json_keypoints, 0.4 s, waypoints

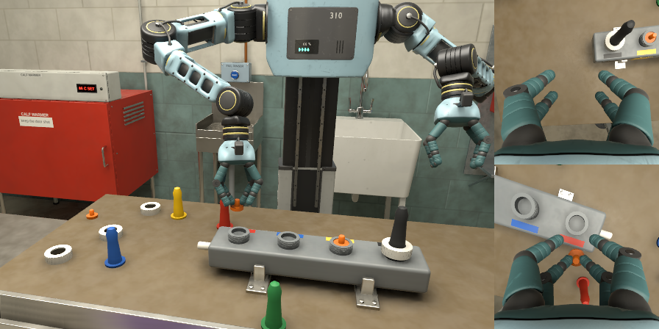R 492 -209 150, 33 5 -94, 19 -98 1, 35, tips 19 -26 131, 19 26 131, -19 11 133, -19 -13 133. L 481 259 251, 42 -4 -90, -22 -97 -6, 60, tips 19 38 131, 19 -38 131, -19 -38 131, -19 38 131. Base. Camera 1263 -133 493, -95 -7 -32, -7 100 0
{"right": {"points": [452.9, -215.2, 263.6, 486.8, -182.0, 150.0, 497.0, -236.1, 150.6], "thumb": [18.6, -25.7, 131.1], "index": [18.6, 25.6, 131.3], "middle": [-18.6, 11.2, 132.6], "ring": [-18.6, -13.1, 133.0]}, "left": {"points": [429.8, 263.7, 359.8, 471.9, 220.0, 248.8, 489.7, 298.2, 253.8], "thumb": [18.6, 38.2, 130.7], "index": [18.6, -38.3, 131.4], "middle": [-18.6, -38.3, 131.0], "ring": [-18.6, 38.3, 131.2]}, "base": [0.0, 0.0, 0.000]}

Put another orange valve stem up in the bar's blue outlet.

{"right": {"points": [517.7, -119.7, 251.2, 544.3, -78.8, 138.1, 566.3, -129.7, 138.5], "thumb": [18.6, -25.6, 131.2], "index": [18.6, 26.0, 131.4], "middle": [-18.6, -1.0, 127.7], "ring": [-18.6, -3.2, 129.5]}, "left": {"points": [429.8, 264.3, 359.7, 472.0, 220.8, 248.7, 489.7, 298.6, 253.7], "thumb": [18.6, 38.0, 130.7], "index": [18.6, -38.6, 131.3], "middle": [-18.6, -39.2, 130.9], "ring": [-18.6, 39.1, 130.9]}, "base": [0.0, -0.1, 0.000]}
